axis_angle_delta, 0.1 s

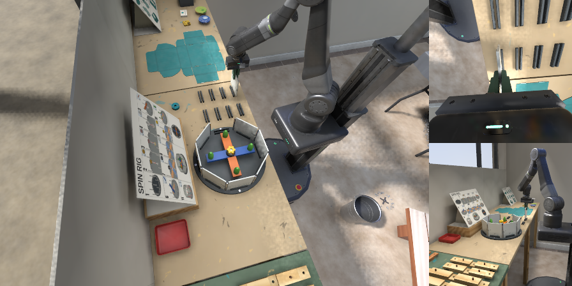R 306 -350 122, 0 0 -100, 100 -9 0, 4. Base. Camera 692 405 917, -17 -45 -88, -95 31 2

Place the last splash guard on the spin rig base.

position: 0.9 1.4 3.7; rotation: 0.01 0.01 -1.00 4.9; gripper: 0.0
base: 0.0 0.0 0.0
